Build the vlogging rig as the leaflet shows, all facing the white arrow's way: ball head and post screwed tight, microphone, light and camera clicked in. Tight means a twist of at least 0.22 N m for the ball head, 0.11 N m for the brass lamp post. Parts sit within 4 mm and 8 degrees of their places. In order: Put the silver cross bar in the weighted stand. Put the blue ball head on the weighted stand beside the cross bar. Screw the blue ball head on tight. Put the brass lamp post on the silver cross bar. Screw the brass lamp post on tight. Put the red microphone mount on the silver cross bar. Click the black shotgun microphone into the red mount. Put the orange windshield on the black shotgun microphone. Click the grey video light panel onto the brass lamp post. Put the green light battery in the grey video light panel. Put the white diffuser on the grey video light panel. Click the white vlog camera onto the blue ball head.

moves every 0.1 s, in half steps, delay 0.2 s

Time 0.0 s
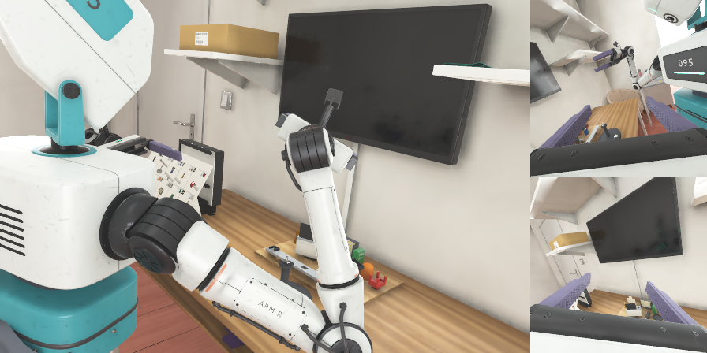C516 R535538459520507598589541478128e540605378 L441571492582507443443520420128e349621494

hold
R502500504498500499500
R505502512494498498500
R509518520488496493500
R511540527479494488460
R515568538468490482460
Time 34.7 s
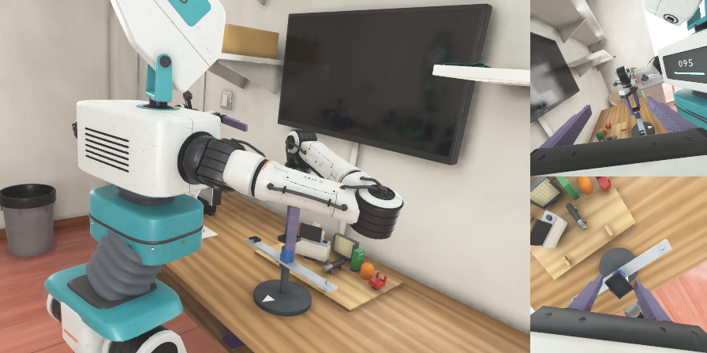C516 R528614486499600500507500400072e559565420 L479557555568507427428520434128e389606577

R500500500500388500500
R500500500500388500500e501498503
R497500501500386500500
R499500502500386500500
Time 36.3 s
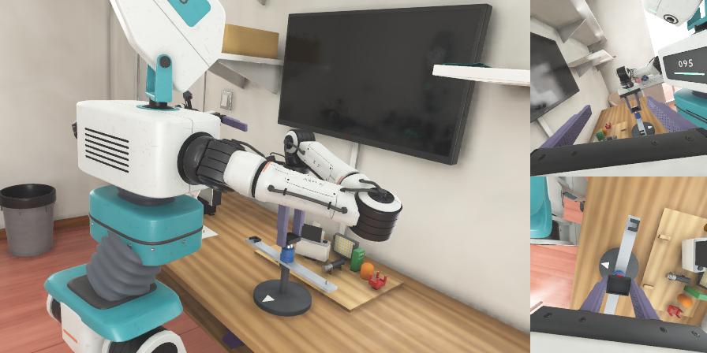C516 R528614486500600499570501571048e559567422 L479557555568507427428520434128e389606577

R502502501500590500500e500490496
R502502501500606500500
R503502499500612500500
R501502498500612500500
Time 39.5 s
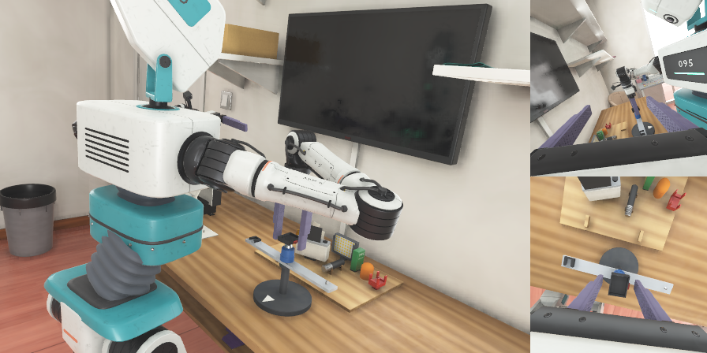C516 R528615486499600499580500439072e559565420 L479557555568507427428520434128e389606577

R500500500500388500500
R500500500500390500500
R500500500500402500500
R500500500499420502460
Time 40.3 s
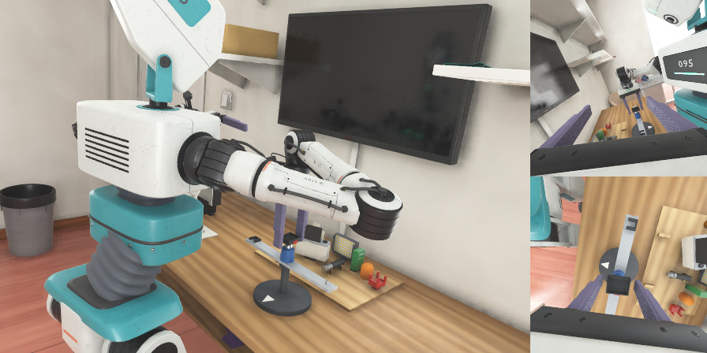C516 R528615486500600499571501570064e559566422 L479557555568507427428520434128e389606577

R502500501500500500490
R502500501500506500490
R502500501500534500490
R502500501501566498500
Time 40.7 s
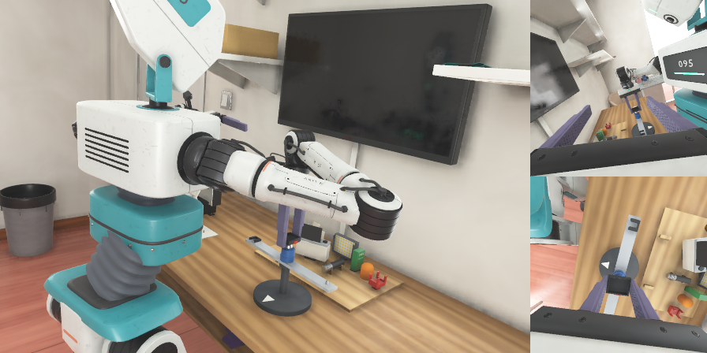C516 R528615486500600498570501571048e559566422 L479557555568507427428520434128e389606577

R502500501501592498500
R502500501501606498500
R502500501501612498500
R502500501501612498500
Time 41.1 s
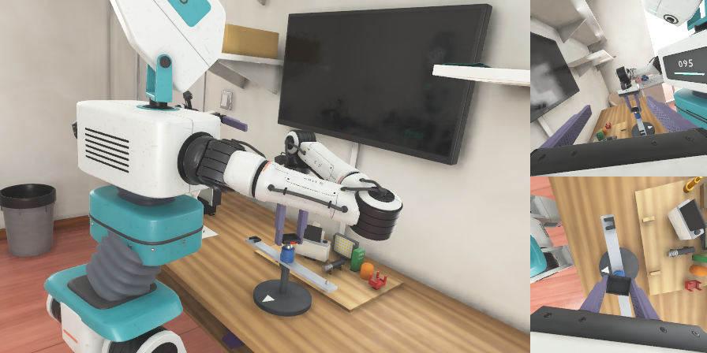C516 R528615486499600499597501525048e559566421 L479557555568507427428520434128e389606577

R501500498501612498500
R501500498501612498500
R500500500499612497500
R500500500499614497500e502492496
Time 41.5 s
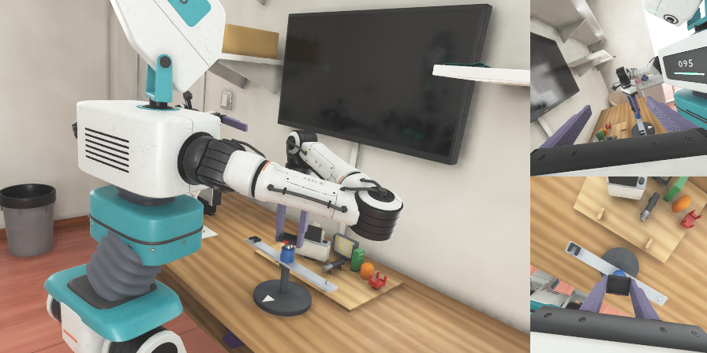C516 R528615486498600499583501444048e559566420 L479557555568507427428520434128e389606577

R500500500499614497500
R498500499499612497500
R498500499498612499500
R498500499498610499500
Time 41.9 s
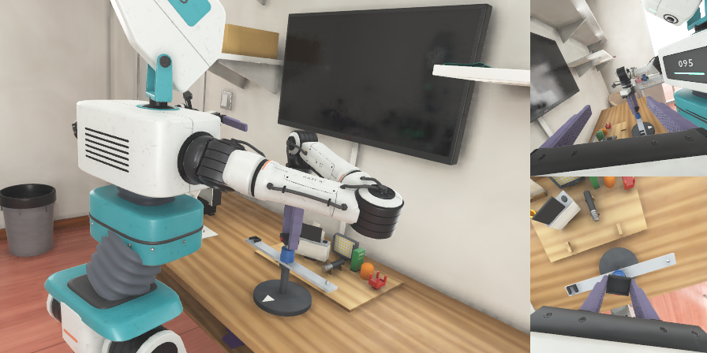C516 R528615486499600501513501401048e558564419 L479557555568507427428520434128e389606577

R498500499498598499500
R497500501498580499500
R499500502498548499500
hold
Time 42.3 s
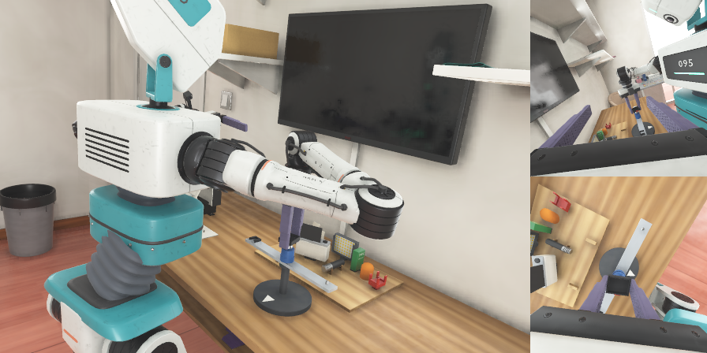C516 R528615486500600501440501420048e558564418 L479557555568507427428520434128e389606577

R499500502
hold
R500500500500500500500
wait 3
R499500502500498500524
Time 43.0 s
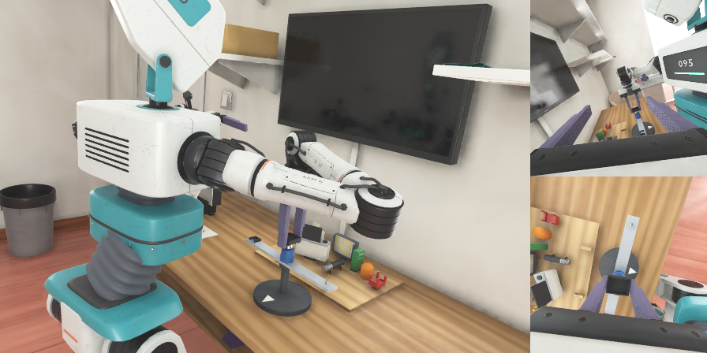C516 R528615486500600501429501429048e558564418 L479557555568507427428520434128e389606577

R499500502498492499500
R499500502498466499500
R499500502500434500500
R499500502500410500500
R500500500498394499500
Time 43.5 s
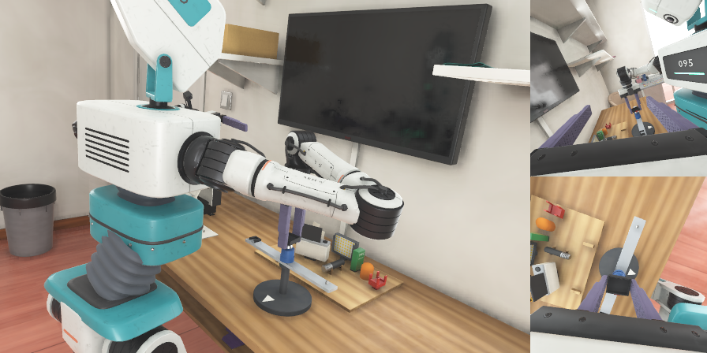C516 R528615486500600501443501418063e558564419 L479557555568507427428520434128e389606577

R500500500498388499500
R500500500500388500500
R500500500500388500500
R500500500500388500500
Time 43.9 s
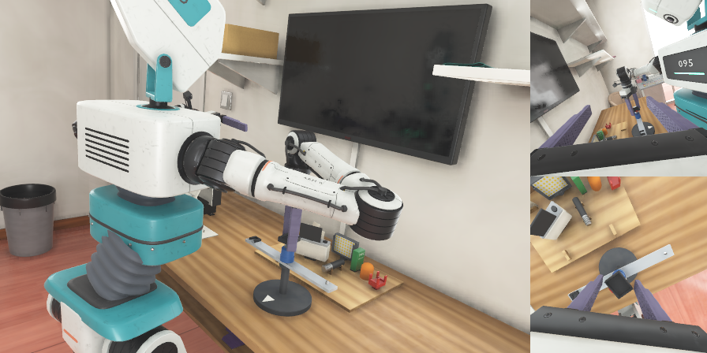C516 R528615486500600500518500402072e559565420 L479557555568507427428520434128e389606577

R499500502499388502500
R500500500499386502500
R500500500500386500500e501496503
R500500500500388500500
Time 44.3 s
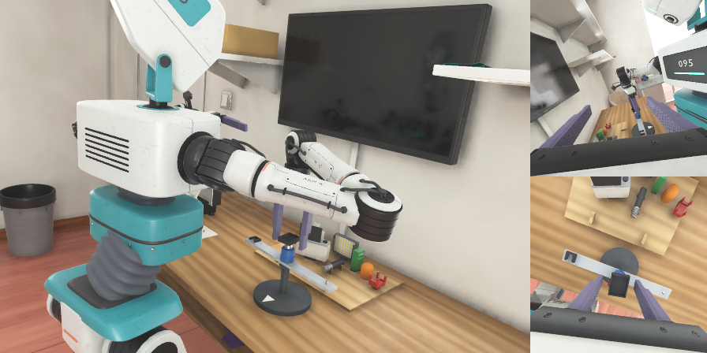C516 R528615486499600499586500448072e559566421 L479557555568507427428520434128e389606577

R500500500500388500500
R500500500500390500500
R498500499500402500500
R498500499499420502460
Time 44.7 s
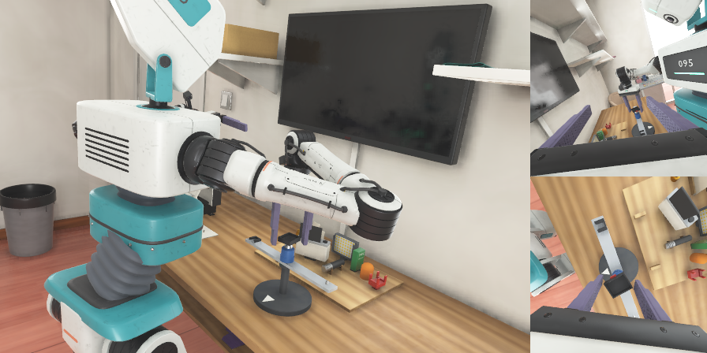C516 R528615486500600499595500530072e559566421 L479557555568507427428520434128e389606577

R500500500499452502460
R500500500500484500460
R500500500500498500460
R502500501500502500490
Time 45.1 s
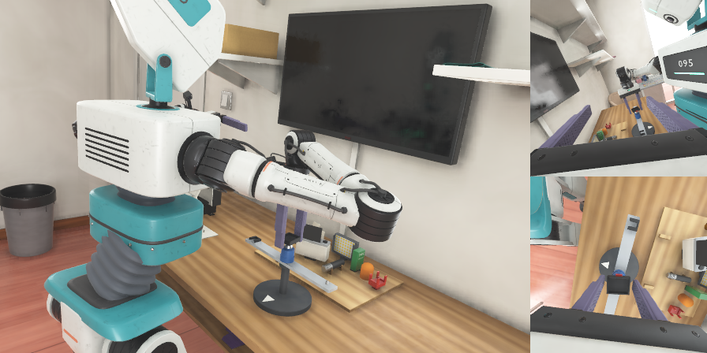C516 R528615486500600499570501572053e559567422 L479557555568507427428520434128e389606577

R500500500500502500490
R500500500500506500490
R500500500500532500500
R502500501500566500500
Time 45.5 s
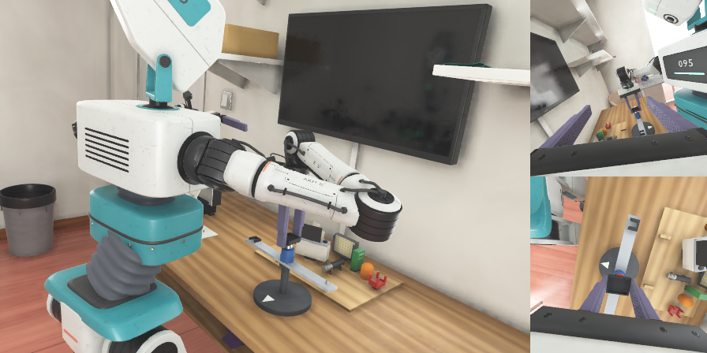C516 R528615486500600499570501571048e559567422 L479557555568507427428520434128e389606577

R502500501500590500500
R502500501500606500500
R502500501500612500500
R502500501501612498500e500492496
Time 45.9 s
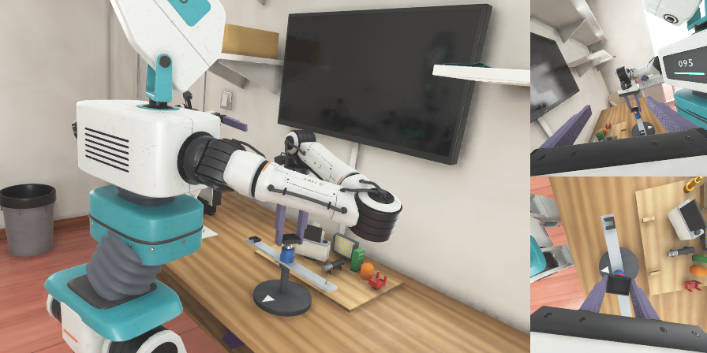C516 R528615486500600499597501526048e559567421 L479557555568507427428520434128e389606577

R502500501501612498500
R500500500501614498500
R500500500501614498500
R500500500499612497500
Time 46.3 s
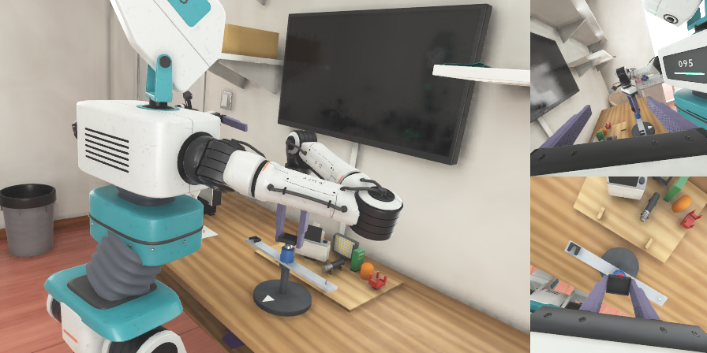C516 R528615486499600499583501444048e559565420 L479557555568507427428520434128e389606577

R500500500499612497500
R500502500499612497500
R500502500498612499500
R500502500498610499500
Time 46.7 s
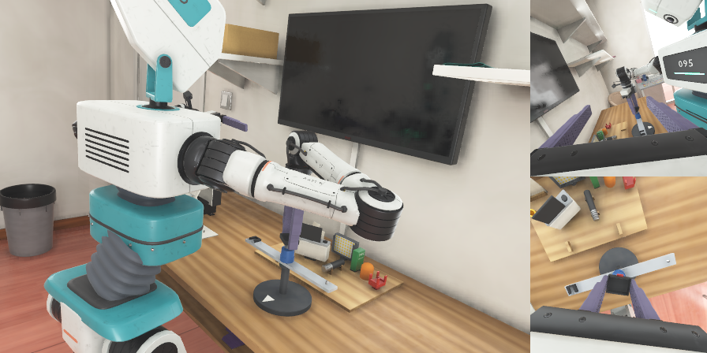C516 R528615486499600500513501401048e558565419 L479557555568507427428520434128e389606577

R500502500498598499500
R500502500498580499524e502494501
R500500500498548499500
hold
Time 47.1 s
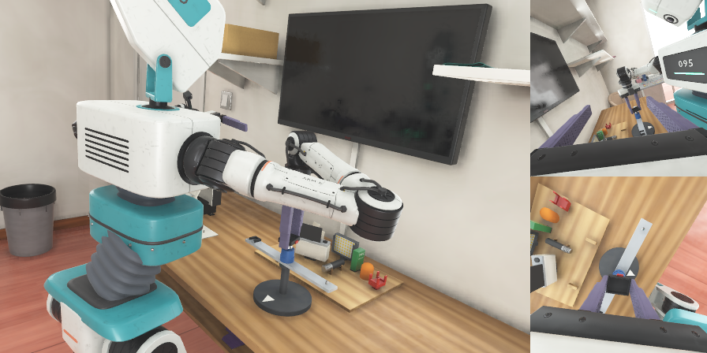C516 R528615486499600501441501420048e558565418 L479557555568507427428520434128e389606577

R500500500498502499500
hold
hold
R500502500500494500500
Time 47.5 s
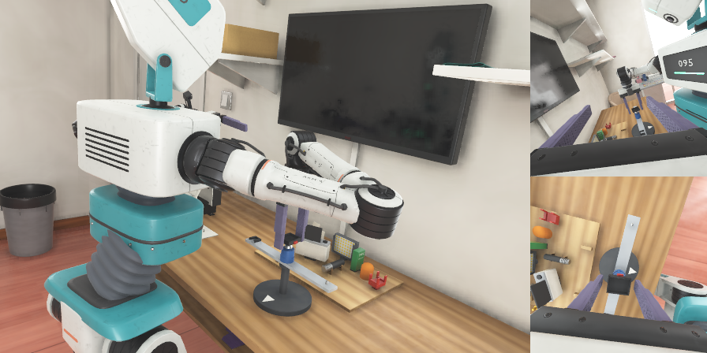C516 R528615486500600501430500429072e558564419 L479557555568507427428520434128e389606576

R500502500500466500500
R500500500500436500500
R500498500500410500500
R500500500500394500500
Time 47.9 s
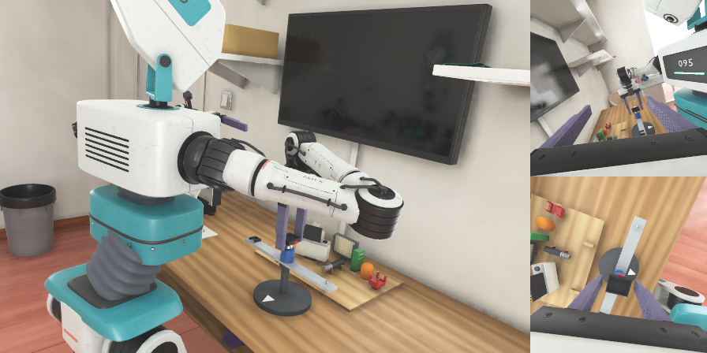C516 R528615486500600501443500418072e558564419 L479557555568507427428520434128e389606576

R500500500500388500500
R499500502500388500500
R499500502500388500500
R500500500500388500500
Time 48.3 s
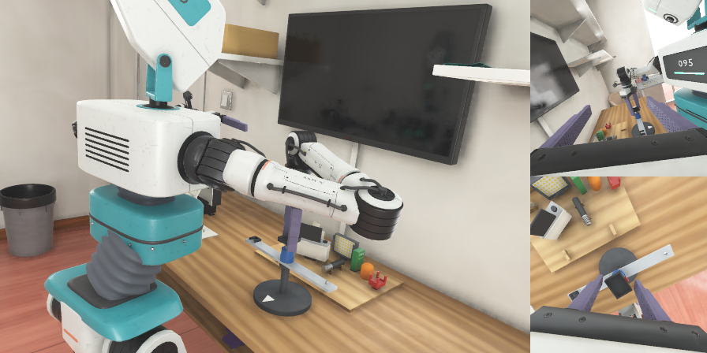C516 R528615486499600500518500402072e558565419 L479557555568507427428520434128e389606576

R500500500500388500500
R500500500500386500500
R500500500500386500500
R500500500500388500500e501498503
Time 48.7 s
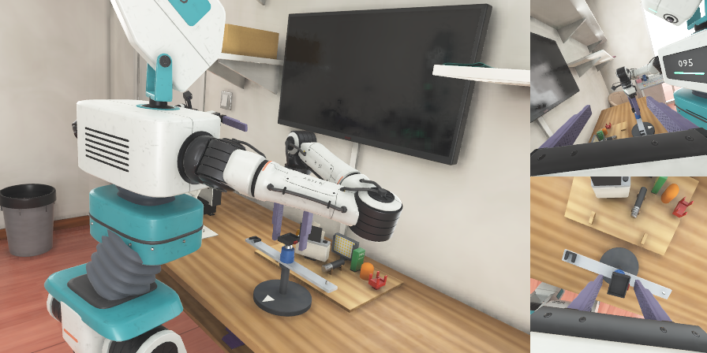C516 R528615486499600500586500449072e559566420 L479557555568507427428520434128e389606576

R499500502500388500500
R499500502500390500500
R498500499499402502500
R499500497499420502460
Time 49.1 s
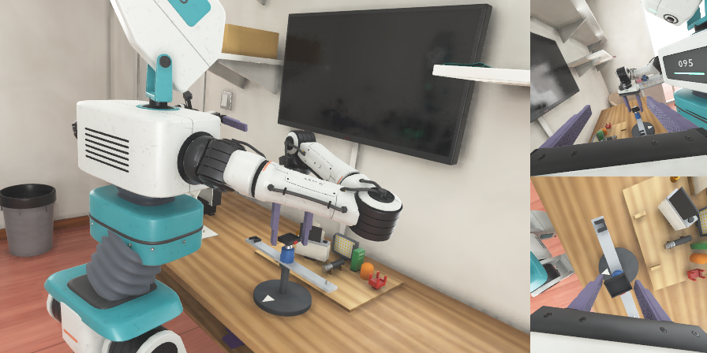C516 R528615486500600499595500530072e559566421 L479557555568507427428520434128e389606577

R500500500500454500460
R500500500501484498460
R500500500500498500460
R500500500500500500460
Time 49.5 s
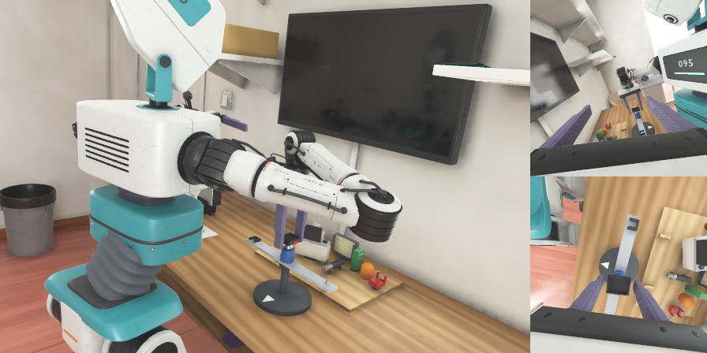C516 R528615486500600499570501571057e559567421 L479557555568507427428520434128e389606577

R500500500500500500490
R500500500500506500490
R500500500500530500490
R502500501500558500500
R502500501500582500500
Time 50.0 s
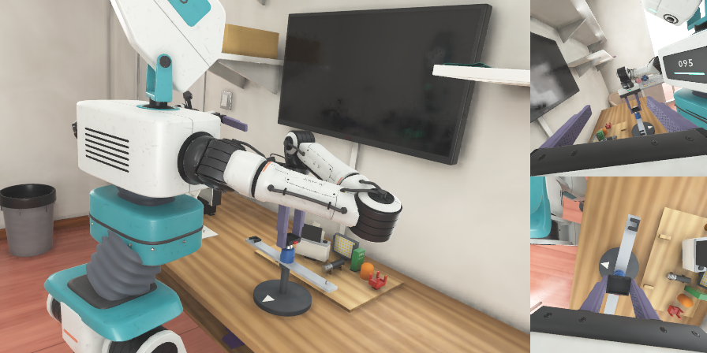C516 R528615486500600499571500570048e559567421 L479557555568507427428520434128e389606577

R502500501500596500500
R502500501500600500500e500492496
R502500501500600500500
R502500501500600500500
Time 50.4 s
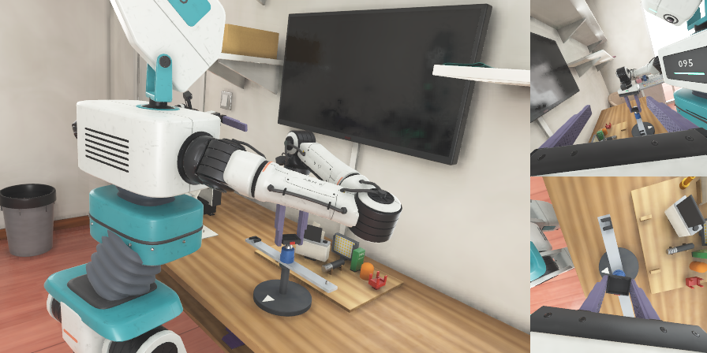C516 R528615486500600499598500521048e559567421 L479557555568507427428520434128e389606577

R500500500500600500500
R500500500500590500500
R500500500500572500500
R500500500500542500500
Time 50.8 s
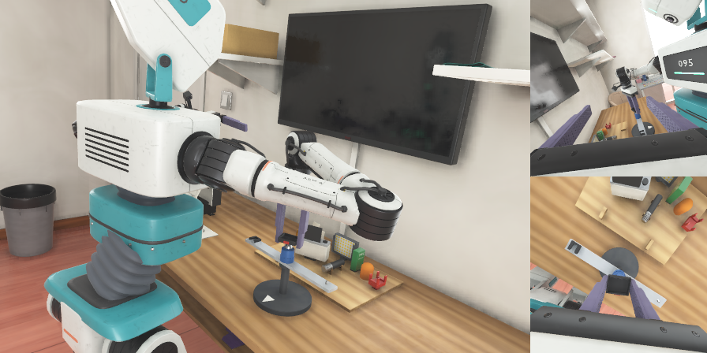C516 R528615486499600499586500449048e559566420 L479557555568507427428520434128e389606576

hold
hold
hold
R500500500500504500524
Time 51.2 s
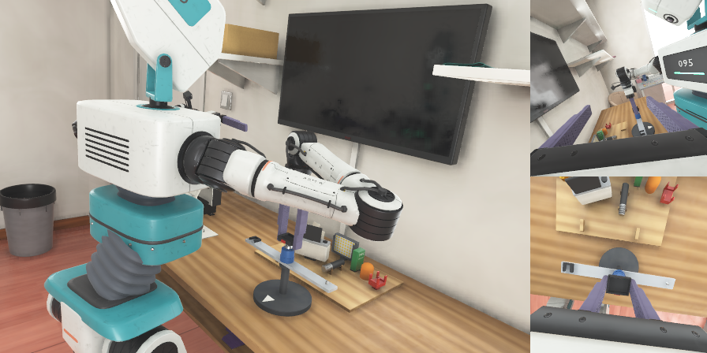C516 R528615486499600500565500424048e559565420 L479557555568507427428520434128e389606576

hold
hold
hold
hold
hold
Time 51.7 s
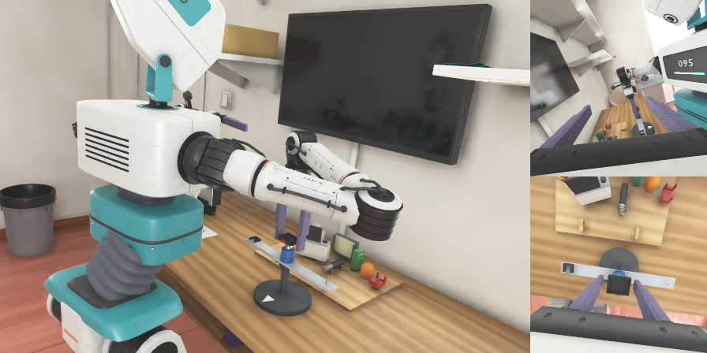C516 R528615486499600500564500423072e559565420 L479557555568507427428520434128e389606577

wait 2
R500476500
R500452500
R501448503
R503460508e508484520
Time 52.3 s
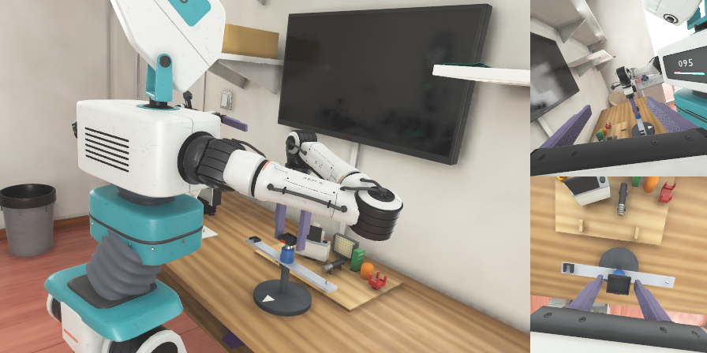C516 R528613486499600500563500423072e559565420 L479557555568507427428520434128e389606576

R507474522505498496500e507480522
R508486540511496492500e508490524
R515494566521492486500
R521500590530488482468
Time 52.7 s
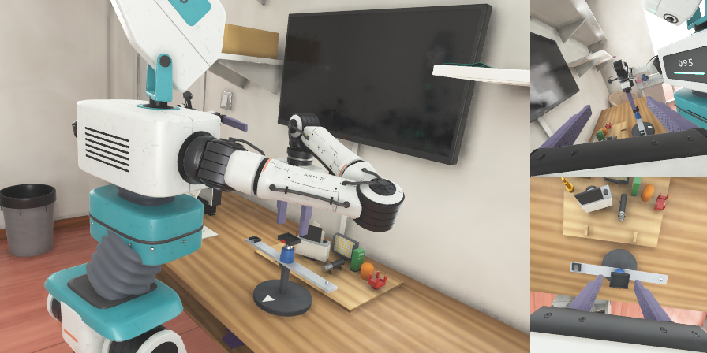C516 R529604488500600501564501423072e560562424 L479557555568507427428520434128e389606577

R524508610534484477500
R527512622533484476500
R527516627525484477500
R525520626518484482500
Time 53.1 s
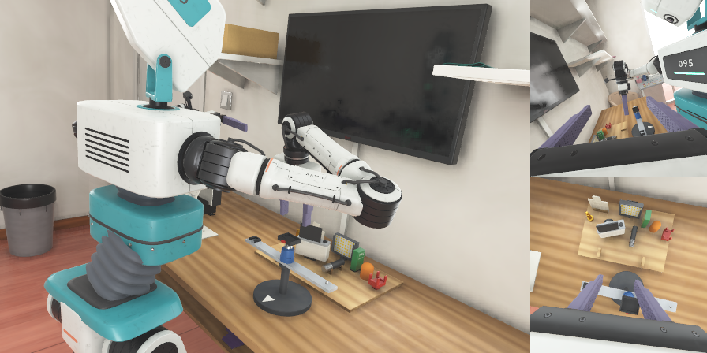C516 R533604507512597521570506429066e562564433 L479557555568507427428520434128e389606577

R523524620508484489500
R523528616498484495500
R520534614488484501500
R518540609480484503500
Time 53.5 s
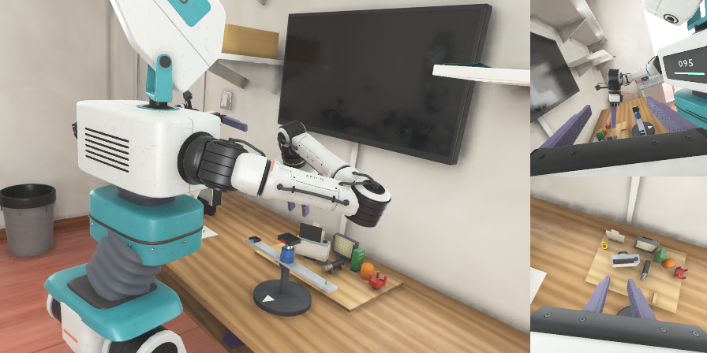C516 R538608533520592534579505439040e562570449 L479557555568507427428520434128e389606577

R515544596476486508500
R513544583474486511500
R512544572475488514500
R511546562477490513500
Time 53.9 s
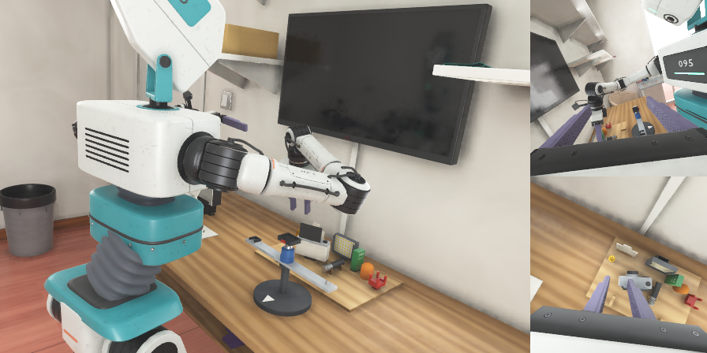C516 R542616556514596522585500448040e556571472 L479557555568507427428520434128e389606577

R506548553478492511500
R506548541485494508500
R504548531491496504500
R504548518
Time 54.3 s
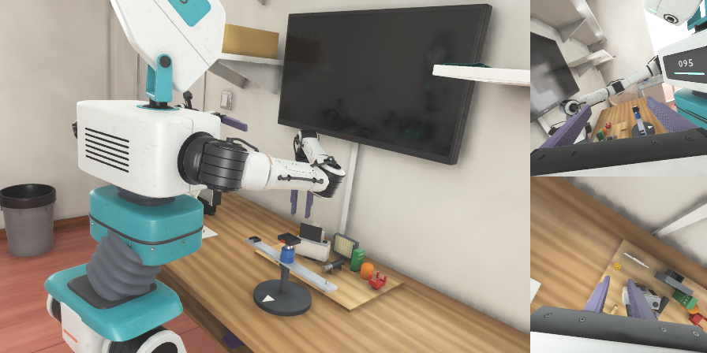C516 R544626570502600504589500455040e544569493 L479557555568507427428520434128e389606577

R503542508
R502524501
R500508500
hold
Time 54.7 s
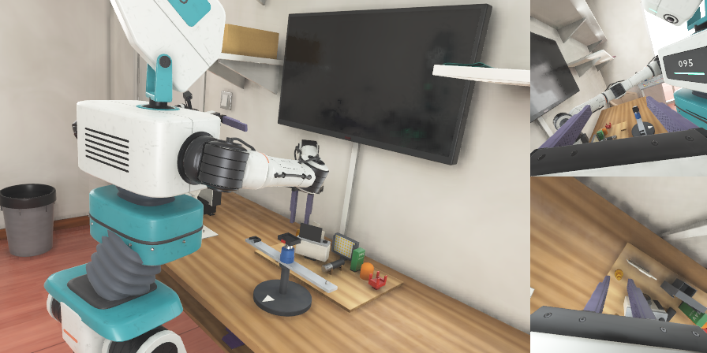C516 R545636575500600499590500456040e537570500 L479557555568507427428520434128e389606577

R500502500
hold
hold
hold
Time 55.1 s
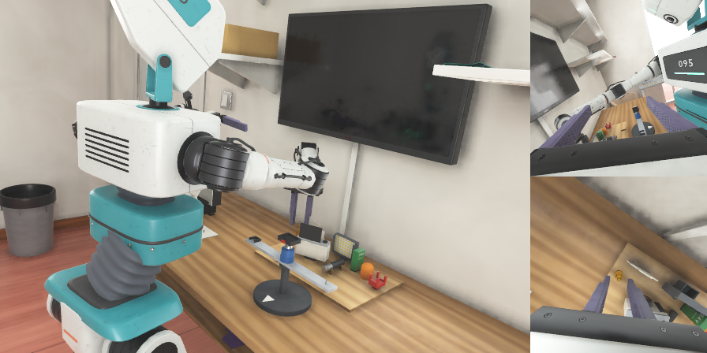C516 R545637574500600500590500456040e538571500 L479557555568507427428520434128e389606577

R500516500
R501534498
R501542498
R500538500
R500536500
